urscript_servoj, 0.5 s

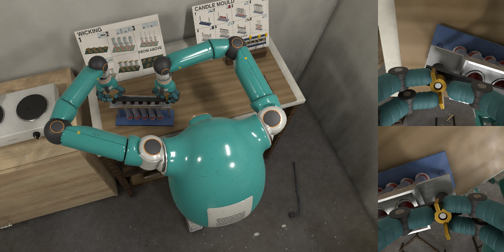R joints 117 22 -73 94 -75 89 39, 341 111 1048, 0 1 -100, -53 -85 -1, 10, tips 0 -15 129, 12 10 130, -12 15 131. L joints 104 93 -81 111 -72 89 -52, 411 347 1052, 0 0 -100, -4 -100 0, 9, tips 0 14 129, 12 -15 132, -12 -9 129. Torso joints 469. Base. Camera -417 200 2193, 46 -11 -88, -27 -96 -2
servoj([2.0423, 0.3921, -1.2767, 1.6469, -1.3025, 1.5537, 0.6868]) # right
rq_move(235) # right
set_thumb([0.000, -0.015, 0.129]) # right
set_index([0.012, 0.010, 0.130]) # right
set_middle([-0.012, 0.015, 0.131]) # right
servoj([1.8105, 1.6249, -1.4162, 1.9415, -1.2610, 1.5587, -0.9024]) # left
rq_move(236) # left
set_thumb([0.000, 0.014, 0.129]) # left
set_index([0.012, -0.015, 0.132]) # left
set_middle([-0.012, -0.009, 0.129]) # left
set_torso([0.469])
set_base([0.000, 0.000, 0.0000])

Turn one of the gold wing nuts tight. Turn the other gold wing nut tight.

servoj([2.0428, 0.3899, -1.2759, 1.6462, -1.3039, 1.5530, 0.6827]) # right
rq_move(201) # right
set_thumb([0.000, -0.023, 0.129]) # right
set_index([0.012, 0.021, 0.130]) # right
set_middle([-0.012, 0.022, 0.131]) # right
servoj([1.8119, 1.6219, -1.4170, 1.9359, -1.2617, 1.5583, -0.9008]) # left
rq_move(201) # left
set_thumb([0.000, 0.022, 0.130]) # left
set_index([0.012, -0.021, 0.131]) # left
set_middle([-0.012, -0.021, 0.131]) # left
set_base([0.000, 0.000, 0.0001])
